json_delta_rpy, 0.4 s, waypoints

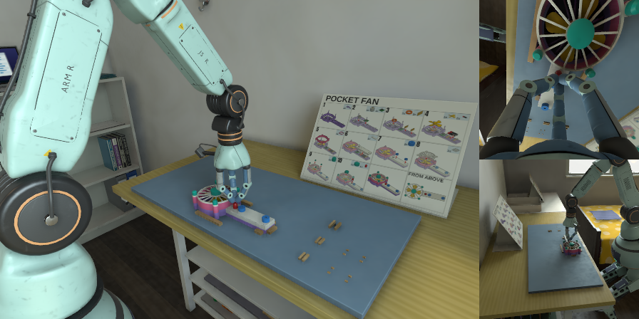R 365 -17 72, 0 0 -100, 98 -18 0, 0, tips 0 -8 148, 7 3 148, -7 4 148. Base. Camera -111 -498 441, 67 64 -37, 67 -74 -6

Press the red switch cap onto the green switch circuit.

{"arm": {"position": {"x": -0.3, "y": -0.1, "z": -6.1}, "thumb": {"thumb_x": 0.0, "thumb_y": 5.2, "thumb_z": -2.6}, "index": {"index_x": -7.0, "index_y": -4.0, "index_z": -4.0}, "middle": {"middle_x": 7.0, "middle_y": -4.0, "middle_z": -4.0}}, "base": {"forward": 0.1, "left": 0.0, "turn_left": 0.0}}
